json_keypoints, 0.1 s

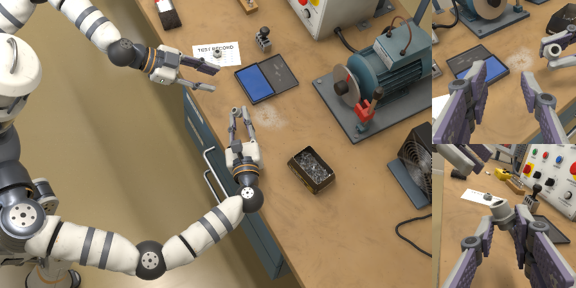R 635 -172 75, 39 91 -11, 89 -34 29, 22. L 609 -56 116, 78 -48 -40, -56 -82 -11, 38. Camera 194 -847 1601, 21 38 -90, 89 -46 1
{"right": {"points": [588.3, -281.4, 89.2, 616.2, -164.5, 69.2, 654.1, -179.1, 81.6]}, "left": {"points": [515.9, 1.5, 163.9, 592.8, -80.3, 112.4, 625.8, -32.4, 118.8]}}

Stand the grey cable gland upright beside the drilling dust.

{"right": {"points": [588.5, -281.4, 89.3, 626.4, -168.3, 72.6, 644.2, -175.2, 78.5]}, "left": {"points": [501.5, -18.4, 148.0, 572.5, -112.7, 113.1, 609.3, -72.6, 123.4]}}
